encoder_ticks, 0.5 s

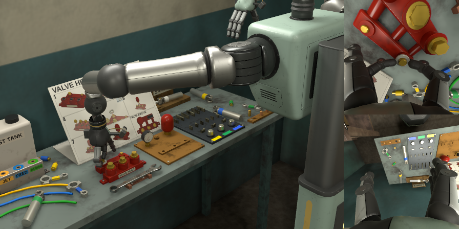R joints 151 36 -133 110 -74 43 62, 476 -240 396, 0 0 -100, 0 100 0, 126, tips 0 -75 145, 23 74 147, 0 74 147, -23 74 147. L joints 82 57 -103 79 -70 0 66, 539 440 26, -1 0 -100, -70 71 0, 24, tips 0 23 129, 23 -91 139, 0 -18 130, -23 -91 138. Torso joints 785. Base. Camera -693 1105 873, 70 -57 -43, -64 -77 -3
3770,2452,540,3299,1202,2542,2753,126,0,-75,145,23,74,147,0,74,147,-23,74,147,2984,2696,875,2941,1249,2046,2804,24,0,23,129,23,-91,139,0,-18,130,-23,-91,138,785,0,0,2048

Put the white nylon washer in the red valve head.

3770,2452,540,3299,1202,2542,2753,126,0,-75,145,23,74,147,0,74,147,-23,74,147,2982,2695,875,2939,1252,2046,2803,26,0,24,129,23,-91,139,0,-19,130,-23,-91,139,785,0,0,2048
